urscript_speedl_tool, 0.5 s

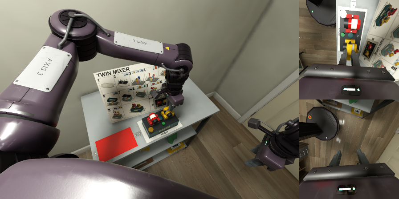R 371 502 110, 0 100 0, 69 0 72, 50. L 95 528 349, 0 100 -1, -43 1 90, 13. Base. Head 17 53. Camera 692, 0 80 60, 100 0 0

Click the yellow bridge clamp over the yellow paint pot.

speedl(in_tool([0.000, -0.001, 0.000, 0.00, 0.00, 0.00]), a=5) # right
rq_move(139) # right
speedl(in_tool([-0.001, -0.001, 0.013, 0.00, 0.00, 0.00]), a=5) # left
rq_move(255) # left
set_base([0.000, 0.000, 0.000])
set_head([0.00, 0.00])
